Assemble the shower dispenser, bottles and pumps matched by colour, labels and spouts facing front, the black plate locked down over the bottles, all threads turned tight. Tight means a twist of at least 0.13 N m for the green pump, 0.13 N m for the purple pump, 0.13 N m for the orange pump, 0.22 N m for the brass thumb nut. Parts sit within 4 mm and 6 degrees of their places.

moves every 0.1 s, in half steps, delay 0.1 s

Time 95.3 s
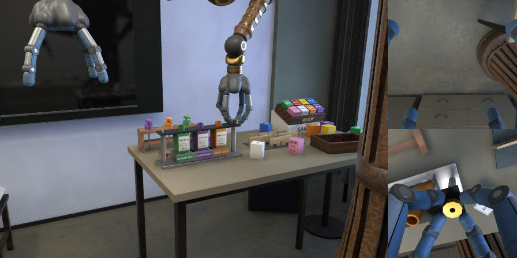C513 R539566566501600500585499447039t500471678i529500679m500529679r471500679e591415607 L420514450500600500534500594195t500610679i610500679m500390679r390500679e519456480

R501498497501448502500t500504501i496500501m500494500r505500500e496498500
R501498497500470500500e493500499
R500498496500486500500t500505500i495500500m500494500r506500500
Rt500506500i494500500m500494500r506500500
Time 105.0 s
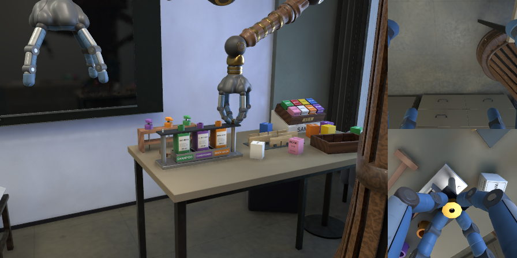C513 R539567566501600499533499406025t500477678i522500679m499521678r478499678e623443598 L420514450500600500534500594195t500610679i610500679m500390679r390500679e519456480

R503498496503602501500
R503498496500602500500e545578437
R503498496500602500500
R503498496502602499500
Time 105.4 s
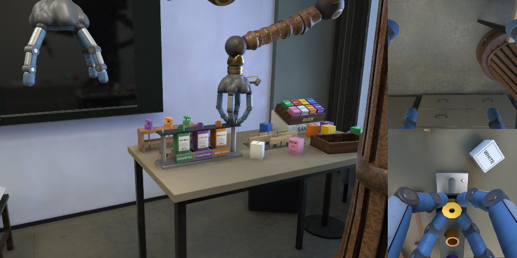C513 R539567566500600499457499410025t500477678i522500679m499521678r478499678e635459585 L420514450500600500534500594195t500610679i610500679m500390679r390500679e519456480

R503498496502602499500
R505498496502602499500e518574416
R505498496502602499500i479497488m502479488r521501488
R505498496500602500500
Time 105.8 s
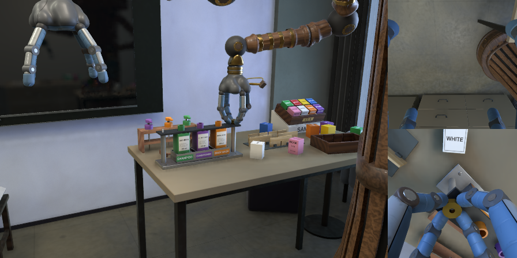C513 R539567566500600500406500466025t500477678i522501679m499522679r478500678e641475568 L420514450500600500534500594195t500610679i610500679m500390679r390500679e519456480

R505498496500600500500
R505498496501596497500
R504498494501594497500e486534451
R502498495501592497500e491510486
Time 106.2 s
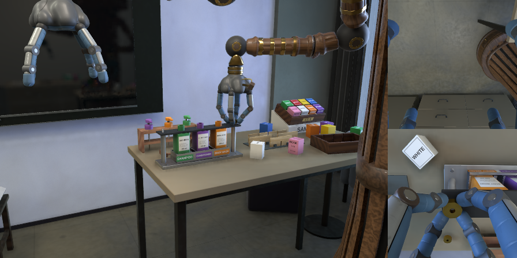C513 R539567566500600499408500540025t500478678i523500679m500522679r478500678e642488549 L420514450500600500534500594195t500610679i610500679m500390679r390500679e519456480

R502498495502592499500e494500501
R504498494500592500500e496500502
R504498494500592500500e495502504
R502498495500592500500e495500504
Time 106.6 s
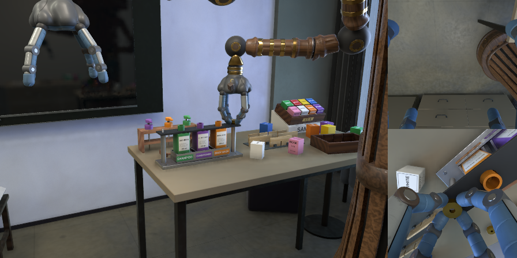C513 R539567567500600500457500590025t500477678i523500679m500522679r478500678e642489547 L420514450500600500534500594195t500610679i610500679m500390679r390500679e519456480

R502498495500592500500e495500503
R502498495500592500500e495500503
R502498495500592500500e495500504
R502498495500594500500e495500504
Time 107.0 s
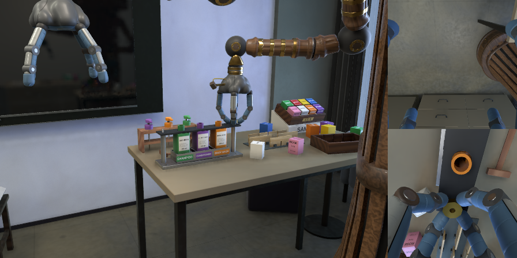C513 R539567566500600500526500597025t500477678i523499679m501522679r479500678e642490547 L420514450500600500534500594195t500610679i610500679m500390679r390500679e519456480

R502496495500594500500e495500503
R502496495500586500500t500508496i486499493m501487493r513500493e495500503
R502498495500574500500t500501499i497500499m500498499r502500499e495500503
R500496496500552500500t500499500i501500500m500501500r499500500e495496509
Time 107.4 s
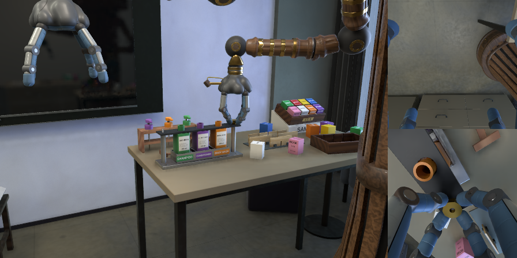C513 R539567566500600500586500552026t500477678i523499679m501522679r478500678e642490547 L420514450500600500534500594195t500610679i610500679m500390679r390500679e519456480

Rt500499500i501500500m500502500r499500500e497490521
R501496497500492500500t500499499i501500499r498500499e499474545
R501496497500464500500t500498499i502500499m500502499r498500499e499460564
R501498497500442500500t500498500i502500499m500502500r497500500
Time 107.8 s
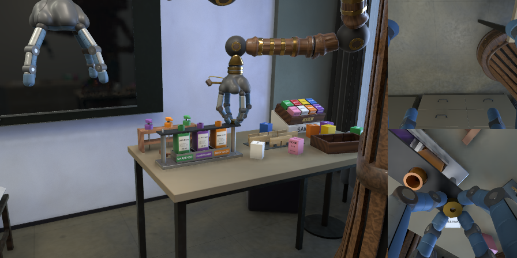C513 R539566566500600500592500540030t500475678i526499680m501524679r477500678e642487552 L420514450500600500534500594195t500610679i610500679m500390679r390500679e519456480

R501498497500418500500t500499500
R501498497498400501500i502500500m499503500r497500500e485434591
R501498497498392501500t500499501m499503500r497500501
R501498497498392501500
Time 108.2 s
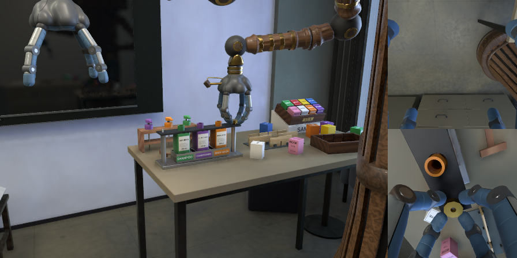C513 R539567566501600500545499589034t500473678i528499679m501527679r473500678e640471574 L420514450500600500534500594195t500610679i610500679m500390679r390500679e519456480

R501496497498402501500t500498501
R502496499498412501500i500501500e473448550
R501498497500412500500
R503498496500402500500
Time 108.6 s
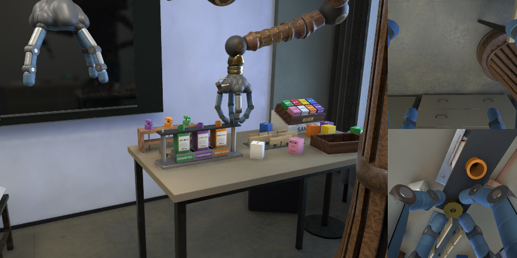C513 R539566566500600500482500598037t500471679i529500679m500528679r472500679e635461584 L420514450500600500534500594195t500610679i610500679m500390679r390500679e519456480

R501498497498394501500
R500498500498392501500e435420559
R502498499500392500500
R501496497500392500500
